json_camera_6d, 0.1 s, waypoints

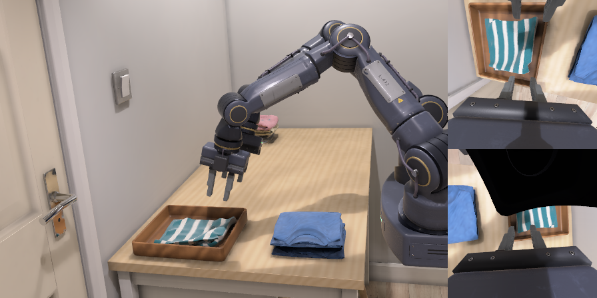R 23 74 1429, -24 97 0, -95 -24 20, 33. L -14 111 1320, -17 92 35, 95 25 -20, 33. Base. Camera 634, -8 -96 -28
{"right": {"position": [0.023, 0.074, 1.429], "rotation": [-0.193, -0.049, -0.980, -0.950, -0.240, 0.199], "gripper": 0.033}, "left": {"position": [-0.014, 0.111, 1.320], "rotation": [0.270, -0.296, 0.916, 0.948, 0.250, -0.198], "gripper": 0.033}, "base": [0.000, 0.000, 0.000]}

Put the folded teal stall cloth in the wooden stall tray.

{"right": {"position": [0.060, 0.050, 1.427], "rotation": [-0.188, -0.062, -0.980, -0.947, -0.253, 0.198], "gripper": 0.052}, "left": {"position": [0.018, 0.094, 1.295], "rotation": [0.269, -0.295, 0.917, 0.945, 0.266, -0.192], "gripper": 0.052}, "base": [0.000, 0.001, 0.000]}
